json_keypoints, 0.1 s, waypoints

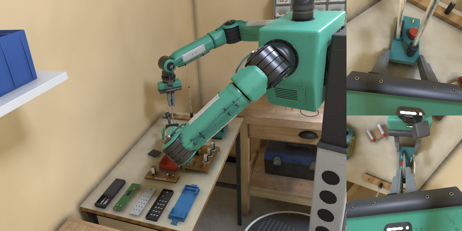R 652 78 198, 1 0 -100, 58 81 1, 7. L 654 93 21, 55 -61 -57, -75 -66 -1, 58. Base. Camera -338 1208 887, 59 -67 -45, -78 -61 -11
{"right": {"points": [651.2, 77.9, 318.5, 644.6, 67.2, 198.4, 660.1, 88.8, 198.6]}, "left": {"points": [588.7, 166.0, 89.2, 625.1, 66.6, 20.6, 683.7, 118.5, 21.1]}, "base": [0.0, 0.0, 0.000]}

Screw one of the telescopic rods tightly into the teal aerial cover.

{"right": {"points": [650.0, 78.0, 317.4, 642.0, 75.7, 197.2, 661.8, 80.0, 197.5]}, "left": {"points": [589.1, 167.9, 88.3, 626.8, 69.6, 20.3, 681.1, 117.2, 20.0]}, "base": [0.2, -0.2, -0.001]}
